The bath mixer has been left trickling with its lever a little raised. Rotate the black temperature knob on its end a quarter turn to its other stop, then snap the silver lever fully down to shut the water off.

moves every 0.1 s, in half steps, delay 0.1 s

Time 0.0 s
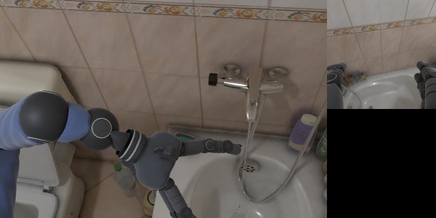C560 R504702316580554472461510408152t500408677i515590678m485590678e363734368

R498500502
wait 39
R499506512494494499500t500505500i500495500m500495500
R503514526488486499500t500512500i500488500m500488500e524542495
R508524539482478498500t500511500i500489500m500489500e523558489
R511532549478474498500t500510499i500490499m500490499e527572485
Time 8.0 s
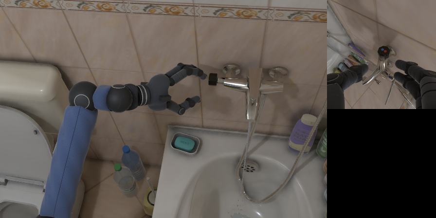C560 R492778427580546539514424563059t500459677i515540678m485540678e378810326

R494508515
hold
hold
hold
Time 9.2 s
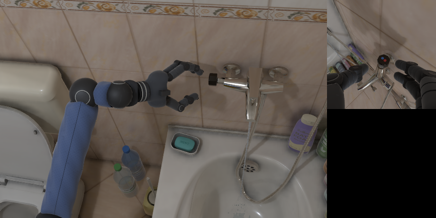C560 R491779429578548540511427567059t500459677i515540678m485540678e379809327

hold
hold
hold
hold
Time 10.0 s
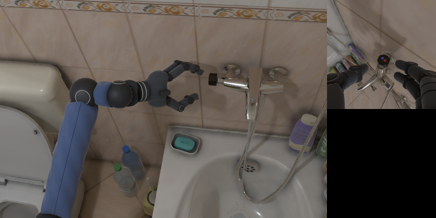C560 R491779429578548540511427567059t500459677i515540678m485540678e379809327

hold
hold
hold
hold
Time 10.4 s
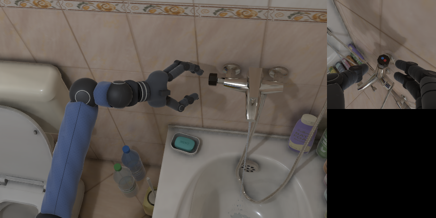C560 R491779429578548540511427567059t500459677i515540678m485540678e379809327

hold
hold
hold
hold
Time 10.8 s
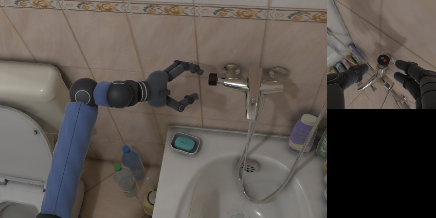C560 R491779429578548540511427567059t500459677i515540678m485540678e379809327

hold
hold
hold
hold
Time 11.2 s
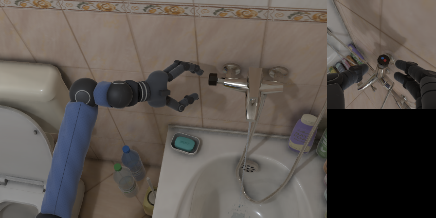C560 R491779429578548540511427567059t500459677i515540678m485540678e379809327

hold
hold
hold
hold
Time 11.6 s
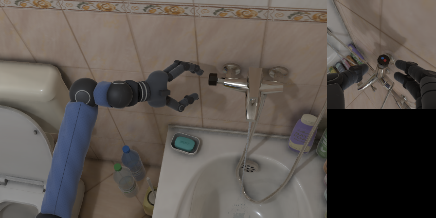C560 R491779429578548540511427567059t500459677i515540678m485540678e379809327

hold
hold
hold
hold
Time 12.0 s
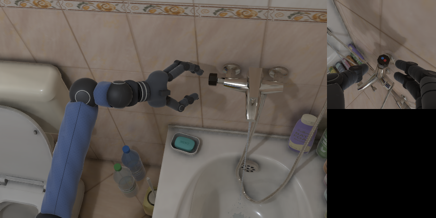C560 R491779429578548540511427567059t500459677i515540678m485540678e379809327

hold
hold
hold
hold
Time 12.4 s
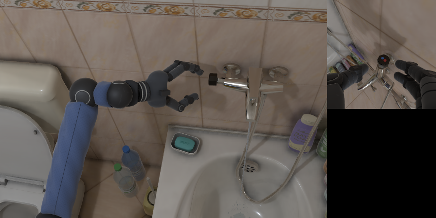C560 R491779429578548540511427567059t500459677i515540678m485540678e379809327

hold
hold
hold
hold
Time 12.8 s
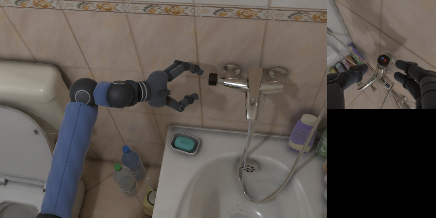C560 R491779429578548540511427567059t500459677i515540678m485540678e379809327

hold
hold
hold
R513504509t500503500i500497500m500497500
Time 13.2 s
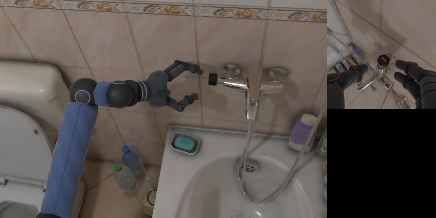C560 R491779429578548540511427567059t500459677i515540678m485540678e379809327

R528510517t500505499i500496499m500496499
R539518524498498500500t500502500i500497500m500497500
R541520526
R536520520e540504500
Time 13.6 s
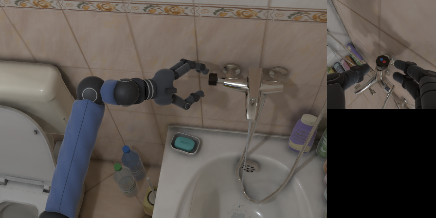C560 R498782433578549540511427568053t500462676i515537678m485537678e385809328

R528518515
R519512510
R511508509
R504504504
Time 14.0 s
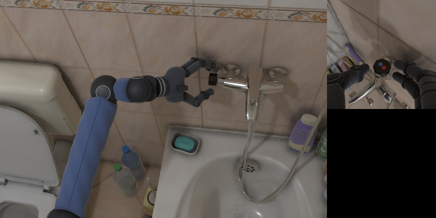C560 R504786436578549540511427568053t500461677i515537678m485537678e389809328

hold
hold
hold
hold
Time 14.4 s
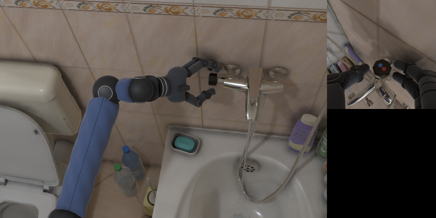C560 R505786437578548540510427568053t500461677i515537678m485537678e389809328

hold
hold
hold
hold
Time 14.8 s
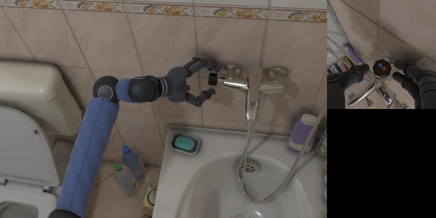C560 R505786437578548540510427568053t500461677i515537678m485537678e389809328

hold
hold
hold
hold
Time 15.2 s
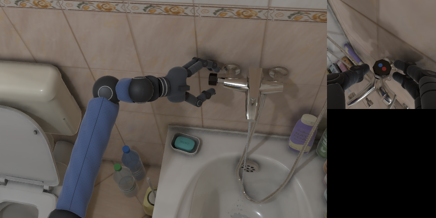C560 R505786437578548540510427568053t500461677i515537678m485537678e389809328

hold
hold
hold
hold
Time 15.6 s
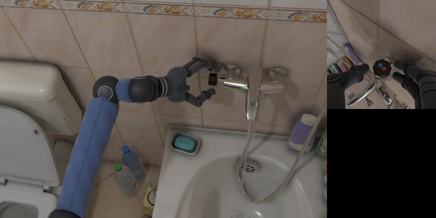C560 R505786437578548540510427568053t500461677i515537678m485537678e389809328

hold
hold
hold
R502500502t500502500i500498500m500498500
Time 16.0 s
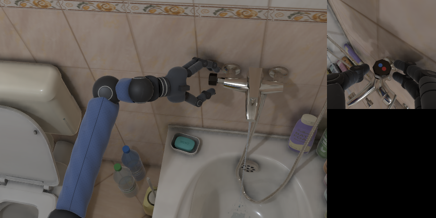C560 R505786437578548540510427568053t500461677i515537678m485537678e389809328

R504500502502502500500t500505500i500495500m500495500
Rt500505500i500495500m500495500
Rt500505500i500495500m500495500
Rt500505500i500495500m500495500
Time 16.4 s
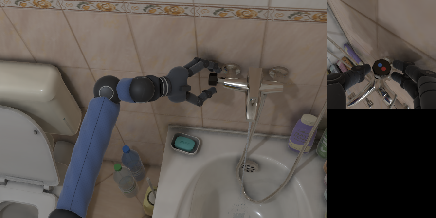C560 R506786437578548540511427567044t500466677i515533678m485533678e389809328

Rt500505500i500495500m500495500
Rt500505500i500495500m500495500
R498498500t500500499i500495500m500495500
Rt500504499i500497499m500497499
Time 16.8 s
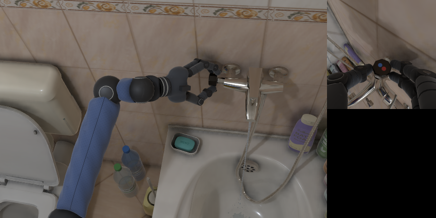C560 R506786437578548540511427567036t500470677i515528678m485528679e389809328

Rt500512496i500493497m500492497
Rt500520494i500488496m500487496
Rt500521493i500486496m500485496
R496500500508500499500m500485495
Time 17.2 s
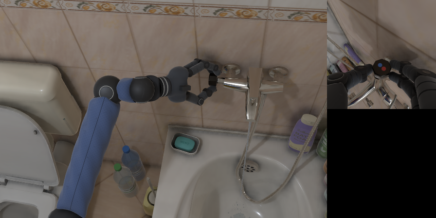C560 R506786437578548540511427567033t500471676i515527678m485527678e389809328

R498500498518500496500
R498500498528500495500
R498502498534500494500i500486495
R500502496535500492500
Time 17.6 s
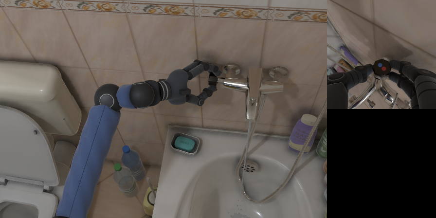C560 R506786437579540546510417555033t500471676i515526678m485527678e387816320

R500502498537500492500
R500502498537500492500
R500504498537500492500
R500504498537500492500
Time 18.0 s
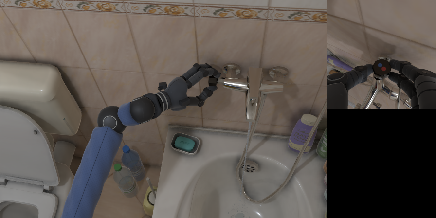C560 R505787437581523554506405531032t500471676i515526677m485527678e385824308

R500504498537500492500
R500504498535500492500
R500504498535500492500
R500504498537500492500
